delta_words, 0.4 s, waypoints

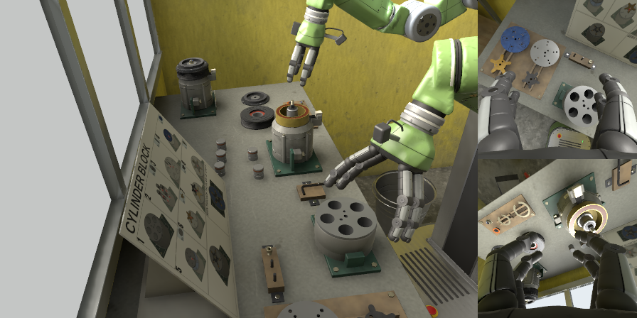R 138 417 993, -25 97 -2, -33 -10 -94, 58, tips 18 -38 147, 18 35 147, -18 35 147, -18 -35 147. L 180 438 472, -49 84 -24, -48 -3 87, 126, tips 18 74 147, 18 -74 147, -18 -74 147, -18 74 147. Base. Camera 637, -4 57 82, 100 8 0

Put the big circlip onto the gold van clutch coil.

R right 10 down 58 away 68 tipnear 6 cw 34 tipright 8 close 19t500509499i500493499m500493499r500506499 L left 1 tipaway 0 B500500500
